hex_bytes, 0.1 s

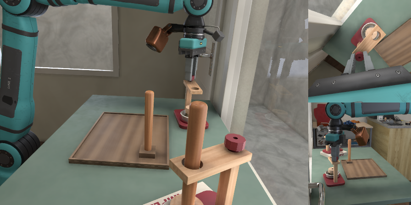R 126 158 709, 0 100 0, -54 0 -84, 23. Camera 299, 1 34 94, 100 -4 0

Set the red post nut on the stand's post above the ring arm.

7FF806801800800A9ED40
